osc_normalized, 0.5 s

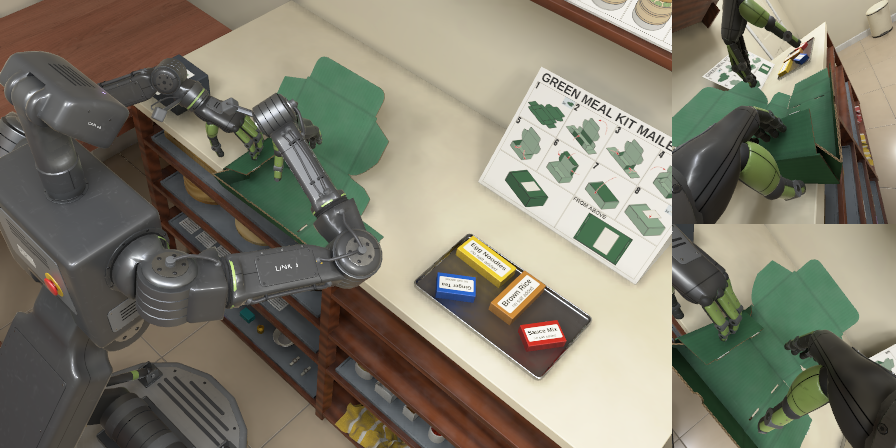R 471 -51 1017, -3 -2 -100, 93 37 -4, 96, tips 15 -12 123, 21 106 124, 4 106 125, -12 107 121, -28 104 102. L 456 104 936, 10 -27 -96, -40 87 -29, 74, tips 15 -3 124, 21 -92 125, 4 -91 125, -12 -92 122, -27 -90 109. Base. Camera -288 -831 2084, 50 42 -76, 68 -73 5

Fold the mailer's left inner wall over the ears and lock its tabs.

[0.506, 0.041, 0.462, 0.196, -0.441, 0.073, -1.00, 0.000, 0.000, 0.000, 0.000, 0.000, 0.000, 0.000, 0.000, 0.000, 0.000, 0.000, 0.000, 0.000, 0.000, 0.000, -0.086, -0.019, 0.028, 0.175, 0.114, 0.476, -0.63, 0.000, 0.008, 0.000, 0.002, -0.009, 0.003, 0.000, -0.006, 0.005, 0.000, -0.008, 0.000, 0.002, -0.007, -0.004, 0.000, 0.000, 0.000]
